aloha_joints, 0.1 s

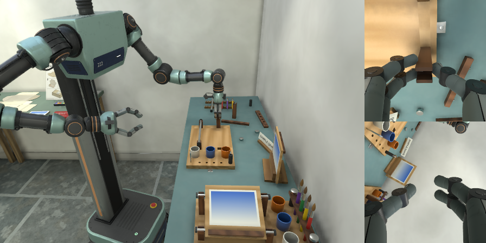R joints -55 62 135 -156 -12 159, 344 -182 310, 70 69 -19, -23 47 85, 26, tips 0 -22 146, 12 21 147, -12 21 147. L joints 25 13 69 14 -94 -85, 547 336 102, 1 -3 -100, -17 98 -3, 17, tips 0 17 144, 12 -18 146, -12 -17 147. Torso joints 865. Base. Camera 843 -909 767, -34 81 -48, 93 36 -6
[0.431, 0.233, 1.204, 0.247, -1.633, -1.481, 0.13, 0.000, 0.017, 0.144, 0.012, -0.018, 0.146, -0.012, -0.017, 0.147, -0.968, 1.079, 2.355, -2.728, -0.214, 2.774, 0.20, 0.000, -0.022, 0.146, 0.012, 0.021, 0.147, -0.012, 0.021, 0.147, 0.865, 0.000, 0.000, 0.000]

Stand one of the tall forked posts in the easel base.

[0.431, 0.233, 1.198, 0.241, -1.633, -1.481, 0.17, 0.000, 0.020, 0.144, 0.012, -0.020, 0.146, -0.012, -0.019, 0.147, -0.968, 1.078, 2.356, -2.730, -0.212, 2.776, 0.21, 0.000, -0.022, 0.146, 0.012, 0.021, 0.147, -0.012, 0.021, 0.147, 0.865, 0.000, 0.000, 0.000]
